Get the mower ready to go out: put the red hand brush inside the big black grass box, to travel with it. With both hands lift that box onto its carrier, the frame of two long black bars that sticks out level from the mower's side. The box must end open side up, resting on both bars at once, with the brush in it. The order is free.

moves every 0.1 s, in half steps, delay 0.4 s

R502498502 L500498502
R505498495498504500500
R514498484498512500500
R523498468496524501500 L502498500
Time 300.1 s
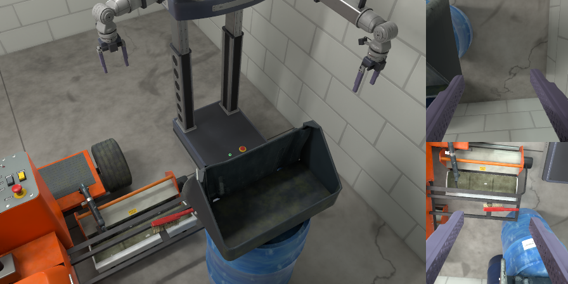C549 R404745563500600500587500549080e421682581 L652745534500600500587500549080e640682556

R533498454494534503500
R538498447492538503500
R540496445492540501500
R538496445492540501500
R538496447492540501500
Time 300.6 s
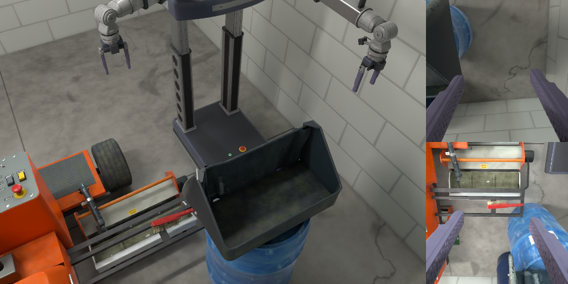C549 R407745558499600498592501539080e423682579 L652745534500600500587500549080e640682556

R538496447492538501500
R540496447492538501500
R538496445492540501500
R538496447492540501500
R538496445492540503500
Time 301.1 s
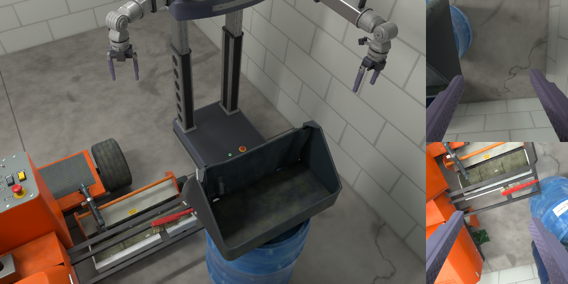C549 R417745544496600493600505504080e433682571 L652745534500600500587500549080e640682556

R538496447492540503500
R538496447492540501500
R536496448492540501500
R538496447492540501500
R538496447492540501500
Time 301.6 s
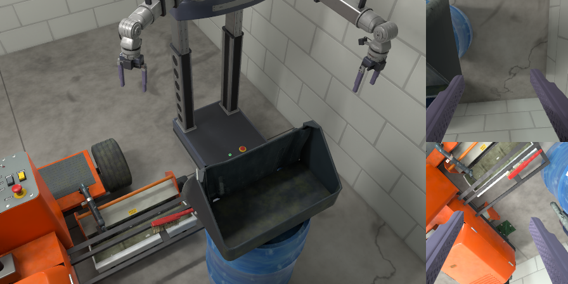C549 R427744530490599489595506469080e443682561 L652745534500600500587500549080e640682556

R539494449492540501500
R538494447492540501500
R537494450492538501500
R536494448492538501500
R533494454494536503500 L500498502
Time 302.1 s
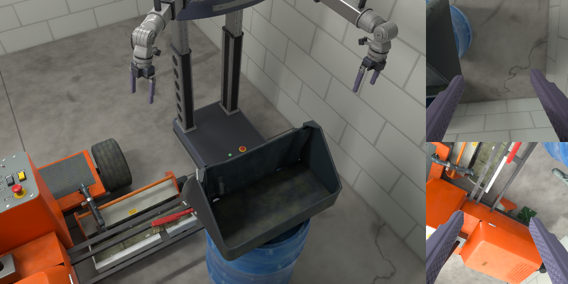C549 R437744516484598487578504438080e453682550 L652745534500600500587500549080e640682556

R525496466496528501500
R517496481496516501500
R507496493498506500500
hold
hold
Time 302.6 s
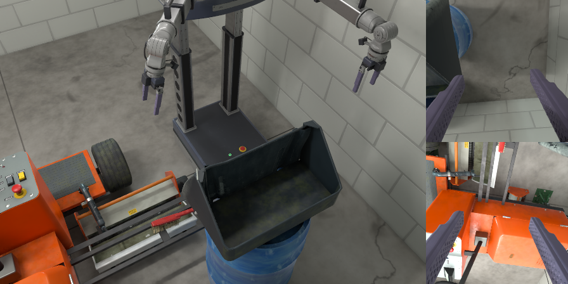C549 R446743504478597487553501415080e464682537 L652745534500600500587500549080e640682556

hold
R500498502
hold
R501498504
hold
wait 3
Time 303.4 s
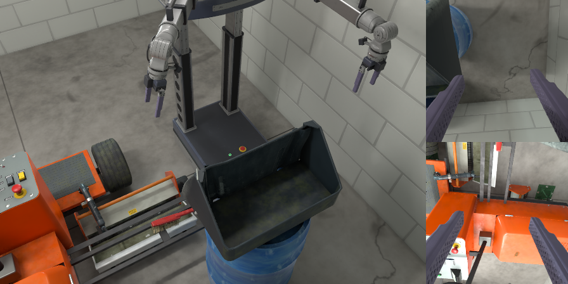C549 R447743502477597487549500413080e466682534 L652745534500600500587500549080e640682556

R500502502 L500502502
R500508502e500510500 L500508502e500510500
R500516502e500518500 L500516502e500518500
R500522502e500526500 L500524502e500526500
R500530502e500532500 L500530502e500532500
R500536502e500538500 L500536502e500538500
R500542502e500542498 L502544502e500542500
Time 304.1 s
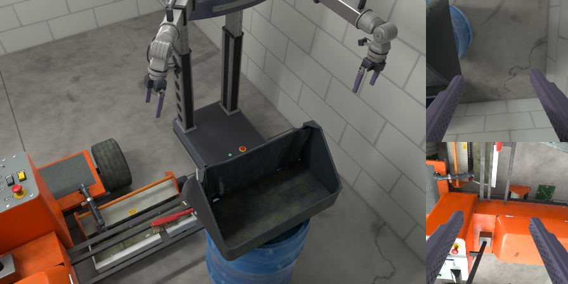C549 R447744502477597487549500413080e466683535 L652746534500600500587500549080e640683556

R500550502e498546498 L502550502e500546500
R500556502e495548497 L500556502e500548500
R500556500e495548497 L500558500e500548500
R502558500e497546496 L500560500e500546500
R502556502e500546500 L500558502e500546500
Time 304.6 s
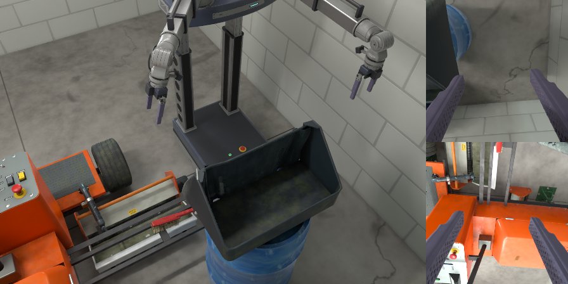C549 R447753502477597487549500413080e466691535 L652755534500600500587500549080e640691556

R502556502e500546500 L500558502e500546500
R500554502e500546500 L500556502e500546500
R500556502e498546498 L500560502e500546500
R500558502e498546500 L500560502e500546500
R500558502e498546498 L500560502e500546500
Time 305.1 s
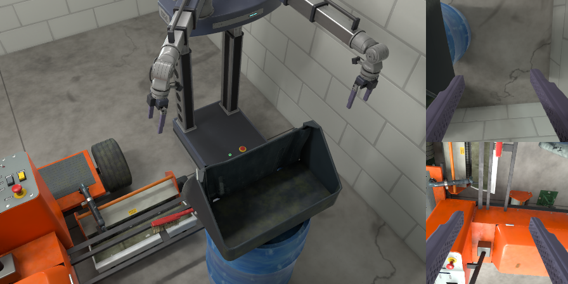C549 R447766502478597488549500413080e465704534 L652768534500600500587500549080e640704556

R500558502e500546498 L500560502e500546500
R500554502e500546500 L500556502e500546500
R500554500e500546500 L500556500e500546500
R500556500e500546500 L500558500e500546500
R500556502e500546498 L500558502e500546500
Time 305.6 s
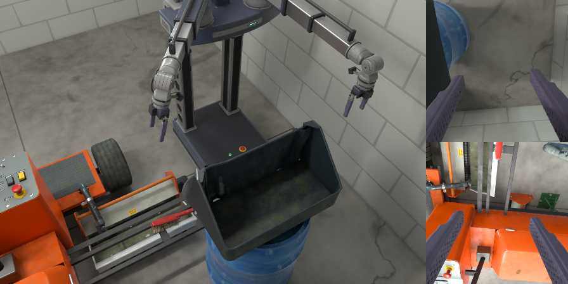C549 R447779502479597488549500413080e465717534 L652781534500600500587500549080e640717556

R500556502e500546500 L500558502e500546500
R500558502e500546500 L500560502e500546500
R500554502e500546500 L500556502e500546500
R500554502e500546500 L500556502e500546500
R502554502e500546500 L500556502e500546500
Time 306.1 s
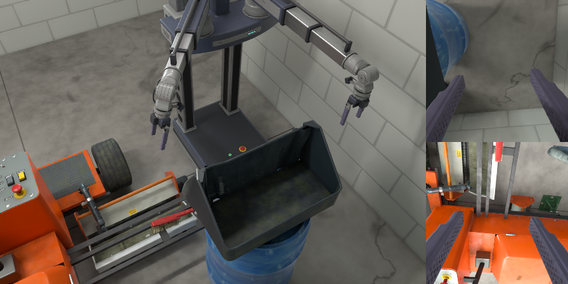C549 R447791502478597488549500413080e465729534 L652793534500600500587500549080e640729556

R502554500e500546498 L502556500e502546500
R500558500e498548498 L502560500e502548500
R500556502e498546498 L500558502e500546500
R500558502e498546500 L500560502e500546502
R500556502e500548500 L500558502e500548500
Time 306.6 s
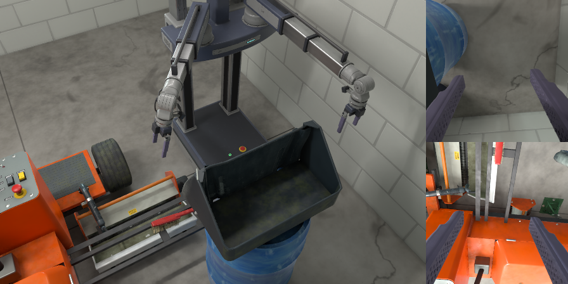C549 R447804502478597488549500413080e465741534 L652806534500600500587500549080e640741556

R500554500e500546500 L500558500e500546500
R500556502e500546500 L500560502e500546500
R500554502e500546500 L500556502e500546500
R500556502e500546500 L500558502e500546500
R500556500e500546500 L500558500e500546500
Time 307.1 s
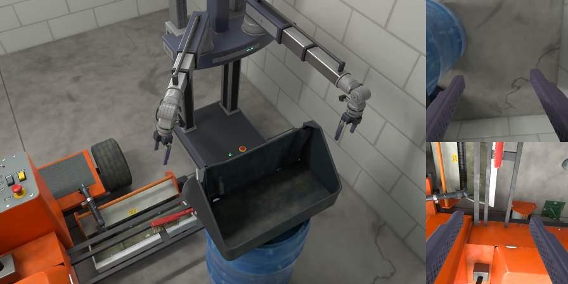C549 R447816502479597488549500413080e465754534 L652818534500600500587500549080e640754556

R500554500e500546500 L500556500e500546500
R500552502e500546502 L500554502e500546500
R500546502e505546503 L500548502e500546500
R500536502e505540503 L500538502e500540500
R500526502e502530502 L500528500e500530500
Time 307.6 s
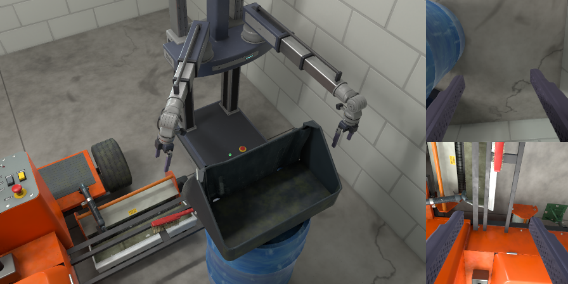C549 R447829502478597488549500413080e465767534 L652831534500600500587500549080e640767556

R500516502e500518500 L500516502e500518500
Re500510500 L500508502e500510500
Le500504500
R500498502
hold
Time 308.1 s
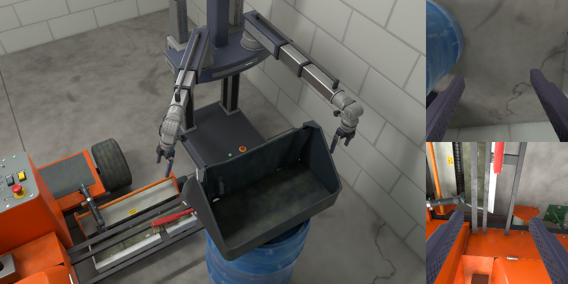C549 R447839502477597487549500413080e466777535 L652841534500600500587500549080e640777556

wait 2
R500498500
R500502500 L500502500
R500510500e500512500 L500510500e500512500
R500518502e500520500 L500518500e500520500
R500524502e500528502 L500526502e500528500
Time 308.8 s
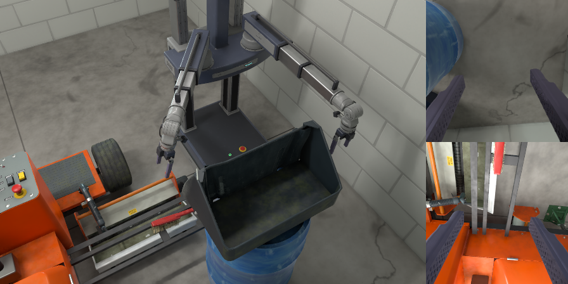C549 R447839502477597487549500413080e466779535 L652841534500600500587500549080e640779556

R500532502e500534500 L500532502e500534500
R500538500e500540500 L500538502e500540500
R500544500e500544498 L500544500e500544500
R500550502e498546498 L500550500e500546500
R500556502e496546499 L500556502e500546500
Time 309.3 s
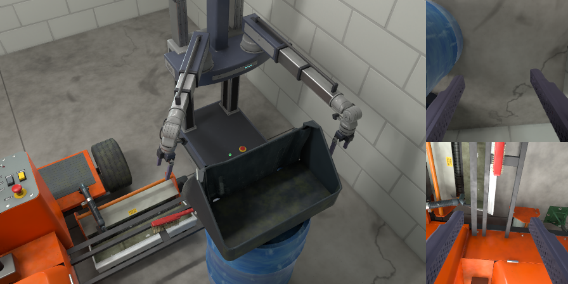C549 R447844502477597487549500413080e466782535 L652846534500600500587500549080e640782556

R500558502e495546497 L500558502e500546500
R502556500e498546498 L500558502e500546500
R502558500e500546498 L500560500e500546500
R502556500e500546500 L500558500e500546500
R500554502e500546500 L500556500e500546500
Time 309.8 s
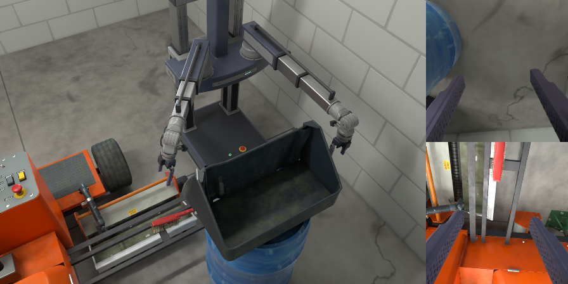C549 R447856502478597488549500413080e465794535 L652858534500600500587500549080e640794556

R500556502e500546500 L500558502e500546500
R500558502e498546500 L500560502e500546500
R500558500e498548498 L502560502e500548500
R500558500e500546498 L502560500e502546500
R500554500e500548500 L500558500e500548500
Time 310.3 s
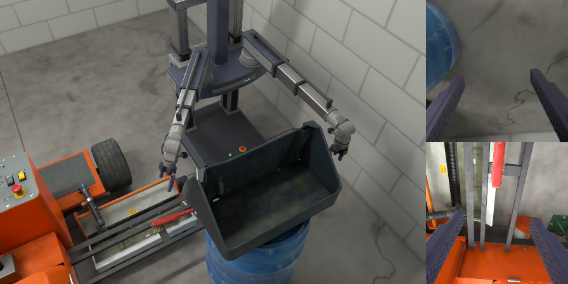C549 R447868502478597488549500413080e465806534 L652870534500600500587500549080e640806556

R500554502e500546500 L500558502e500546500
R500556502e500546500 L500558502e500546500
R500556502e498546498 L500558502e500546500
R500556500e498546498 L500558500e500546500
R500558500e500546498 L500560500e500546500
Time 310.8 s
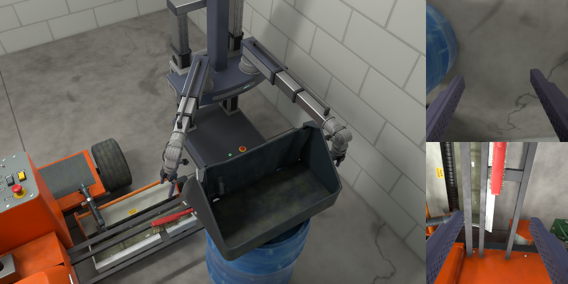C549 R447881502478597488549500413080e465819534 L652883534500600500587500549080e640819556

R500554500e500546500 L500556500e500546500
R500554502e500546500 L500556500e500546500
R500554502e500546500 L500556502e500546500
R500558500e498546498 L500560502e500546500
R500558500e500546498 L500560502e500546500
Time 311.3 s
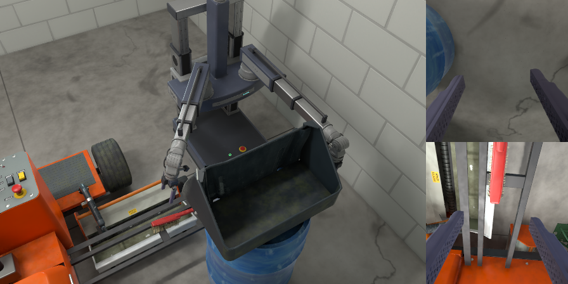C549 R447893502479597488549500413080e465831534 L652895534500600500587500549080e640831556

R500556500e500546500 L500558500e500546500
R502556502e500546500 L500558500e500546500
R502556502e500546500 L500558500e500546500
R500556502e500546500 L500558500e500546500
R500556500e500546500 L500558500e500546500
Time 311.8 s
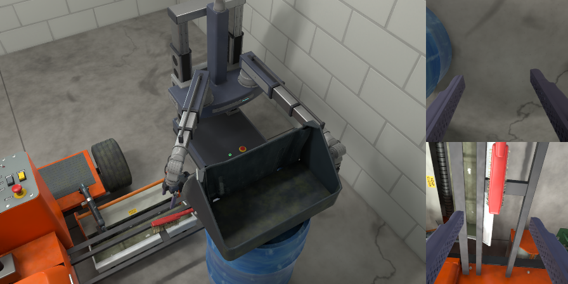C549 R447906502479597488549500413080e465844534 L652908534500600500587500549080e640844556

R500556500e500546500 L500558502e500546500
R500556500e500546500 L500558502e500546500
R500554500e500546500 L500558502e500546500
R500554500e500546500 L500556500e500546500
R500550502e502546502 L500552500e500546500
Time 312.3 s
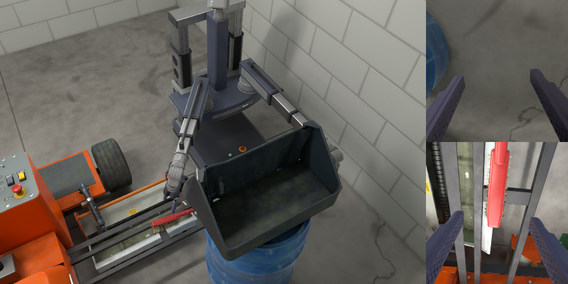C549 R447918502478597488549500413080e465856534 L652920534500600500587500549080e640856556

R500544502e505546503 L500546500e500546500
R500534500e503538504 L500534500e500538500
R500522500e500524500 L500522500e500524500
R500512500e500514500 L500512500e500514500
L500506502
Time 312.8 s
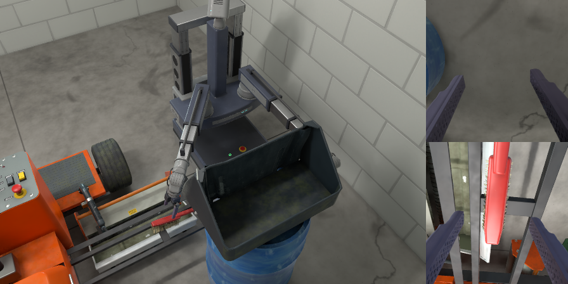C549 R447931502478597488549500413080e465869534 L652933534500600500587500549080e640869556

hold
hold
R500498502
hold
hold
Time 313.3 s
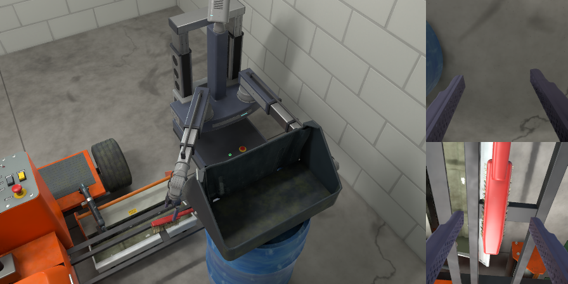C549 R447936502477597487549500413080e466875535 L652938534500600500587500549080e640875556

R500498500
R500508500e500510500 L500508500e500510500
R500524500e500528500 L500526500e500528500
R500542500e498542500 L500544500e500542500
R500554500e496548499 L500554500e500548500
R500558502e493548497 L500558500e500548500
R500558502e496546499 L500558500e500546500
R500552500e500546500 L500554500e500546500
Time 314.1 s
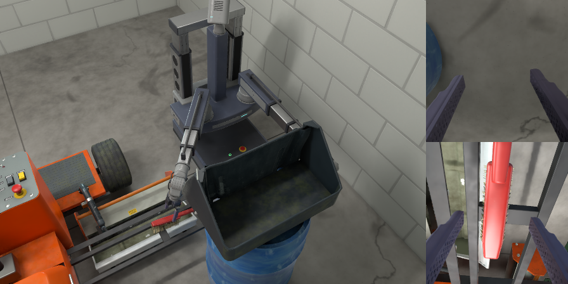C549 R447939502477597487549500413080e466877535 L652941534500600500587500549080e640877556

R500538500e505544503 L500542500e500544500
R500520500
hold
hold
hold
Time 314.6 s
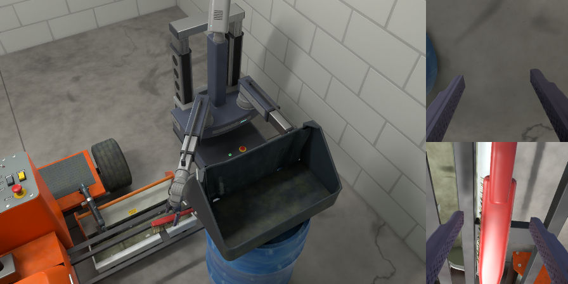C549 R447952502478597488549500413080e465890534 L652954534500600500587500549080e640890556

hold
R499498504500500500460
R497498507500500500460
R499498504500500500460
hold
R500498500500500500460
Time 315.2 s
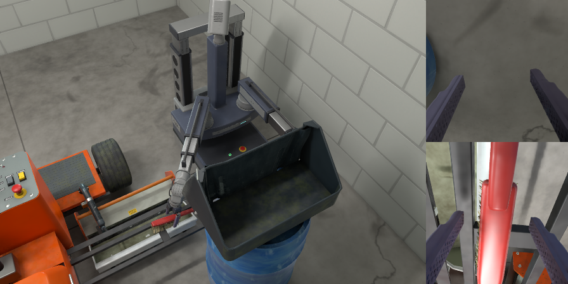C549 R447953502477597487549500413080e466893535 L652956534500600500587500549080e640893556

R500498500500500500460
R500498500500500500460
R500498500498500500460
R500498502498500500460
hold
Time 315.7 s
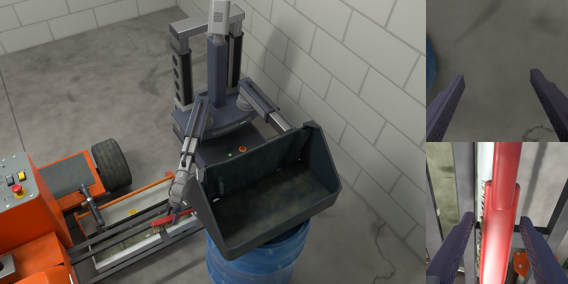C549 R447953503478597488549500413051e465893535 L652956534500600500587500549080e640893556

hold
hold
R500496500 L500496502
R500492500 L500492502
R500484500e502488498 L500486502e500488500
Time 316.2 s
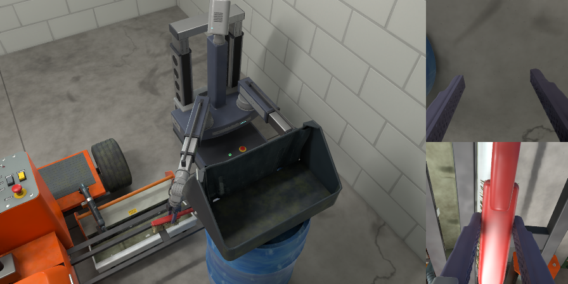C549 R447954503478597487549500413036e465893536 L652956534500600500587500549080e640893556

R500476500e502480498 L500476500e500480500
R500468500e502472498 L500468500e500472500
R500460502e502464500 L500462500e500464500
R500454502e502458500 L500456500e500458500
R500448502e504456499 L500450500e500456500
R502442500e504454499 L500444500e500454500
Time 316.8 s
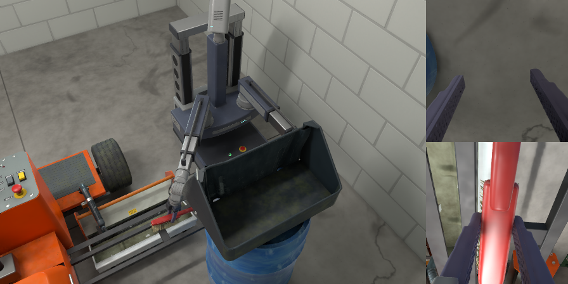C549 R447950503478597487549500413036e465891536 L652953534500600500587500549080e640891556

R500436500e506454501 L500438502e500454500
R500436500e506454501 L500436502e500454500
R500440502e502454500 L500440502e500454500
R500438500e502454498 L500438500e502454500
R500436500e502454500 L500436500e502454500
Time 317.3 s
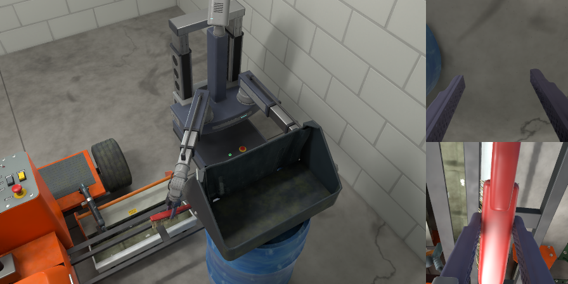C549 R447939503477596487549500413036e466880536 L652941534500600500587500549080e640880556

R500438500e502454500 L500438500e500454500
R500438502e502454500 L500438500e500454500
R500438502e502454500 L500438500e500454500
R500438502e502454498 L500438502e500454500
R500438500e502454498 L500438502e500454500
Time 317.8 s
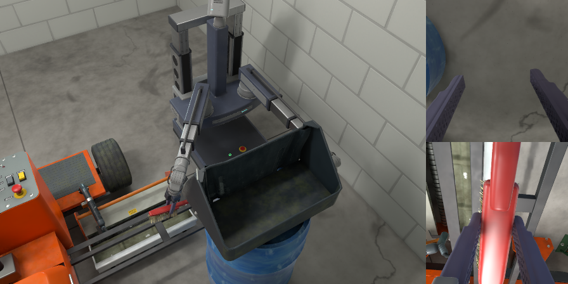C549 R447926503476596486549500413036e466867536 L652929534500600500587500549080e640867556

R500438500e502454498 L502438502e502454500
R500436500e502454498 L502436500e502454500
R500440502e502454498 L500440500e500454500
R500440502e502454498 L500438500e500454500
R500438500e502454498 L500438502e500454500
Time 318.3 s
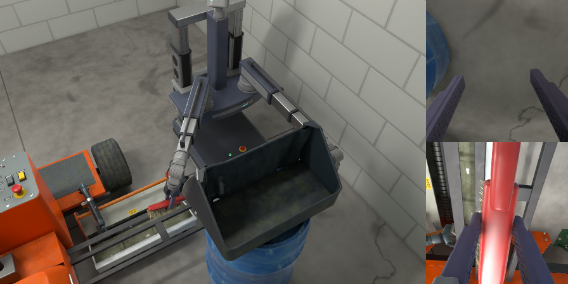C549 R447914503476596486549500413036e466855536 L652916534500600500587500549080e640855556

R500436500e502454500 L500438502e500454500
R500436502e502454500 L500436502e500454500
R500436502e502454500 L500436500e500454500
R500438500e502454498 L500436500e500454500
R500438500e502454498 L500438500e500454500
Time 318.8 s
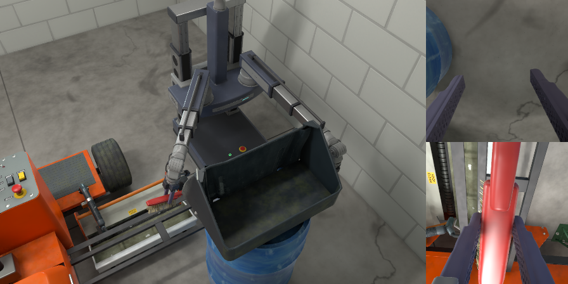C549 R447901503476596486549500413036e466842536 L652904534500600500587500549080e640842556

R500438502e502454498 L500438502e500454500
R500436502e502454500 L500436502e500454500
R500438502e502454498 L500438502e500454500
R500438500e502454498 L500438500e500454500
R500438500e502452498 L500438500e500452500
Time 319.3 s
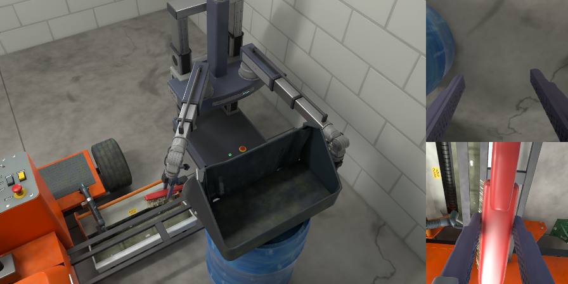C549 R447889503476596486549500413036e466830536 L652891534500600500587500549080e640830556

R500438502e502454498 L500438500e500454500
R500438502e502454500 L500438502e500454500
R500438502e502454500 L500438502e500454500
R500440500e502454498 L500440502e500454500
R500442502e502454498 L500442500e500454500
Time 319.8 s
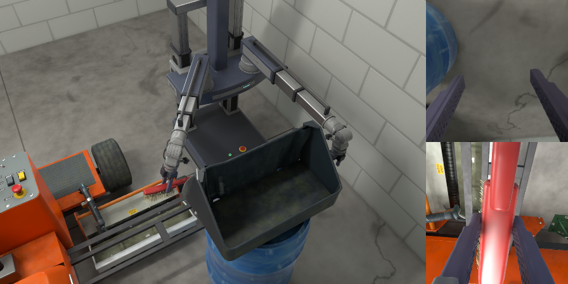C549 R447876503476596486549500413036e466817536 L652879534500600500587500549080e640817556

R500446502e499454496 L500446500e500454500
R500452502e497454496 L500452502e500454500
R500462500e499466496 L500462502e500466500
R500474502e499478496 L502476502e500478500
R500484502e502488498 L502486500e500488500
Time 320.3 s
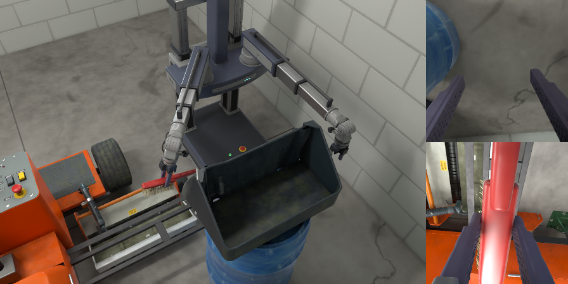C549 R447864503477596486549500413036e466805536 L652866534500600500587500549080e640805556

hold
L500496502
hold
hold
hold
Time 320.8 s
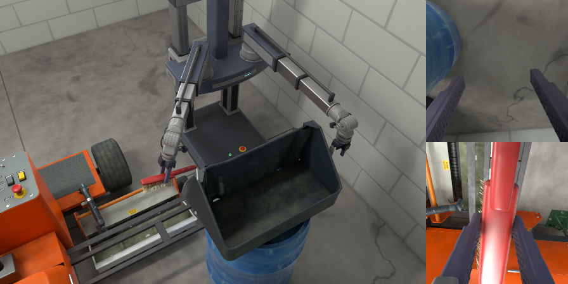C549 R447857503477597487549500413036e465797536 L652859534500600500587500549080e640797556

R502494502
R502490502 L500492500
R502484502e502488498 L500486500e500488500
R500476502e502480498 L500478502e500480500
R500470500e500474498 L500472502e500474500
R500462500e500466498 L500464502e500466500
R500456502e502460498 L500458502e500460500
R500450502e502456500 L500452502e500456500
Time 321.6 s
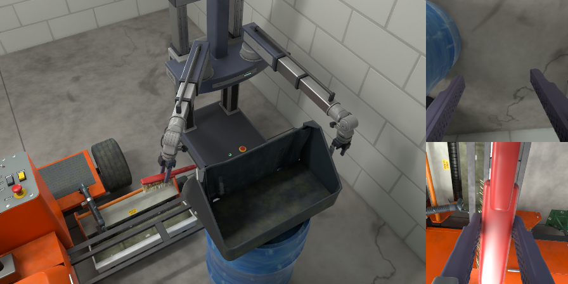C549 R447856503477597487549500413036e466795536 L652858534500600500587500549080e640795556

R500444502e504454499 L500446500e500454500
R500436502e506452501 L500438500e500452500
R500436502e506452501 L500436502e500452500
R500436502e504454499 L500438502e500454500
R500436500e502454498 L500436502e500454500
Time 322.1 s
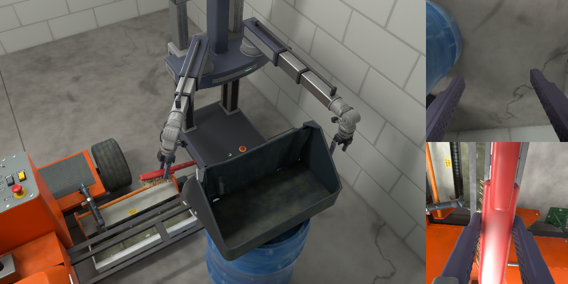C549 R447847503477597487549500413036e466787536 L652849534500600500587500549080e640787556

R500438500e502454498 L500438502e500454500
R500440500e500454498 L500440502e500454500
R500436502e502454500 L500436502e500454500
R500436502e502454500 L500436500e500454500
R500436502e502454500 L500436500e500454500
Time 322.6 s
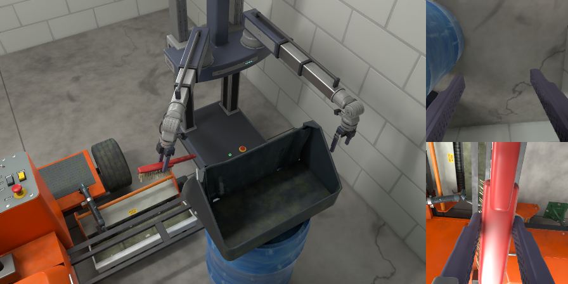C549 R447834503476596486549500413036e466774536 L652837534500600500587500549080e640774556

R500438502e502454500 L500436502e500454500
R500440502e500454498 L500440502e500454500
R500440502e502454498 L500438502e500454500
R500438502e502454498 L500438502e500454500
R500438502e504454499 L500438502e500454500
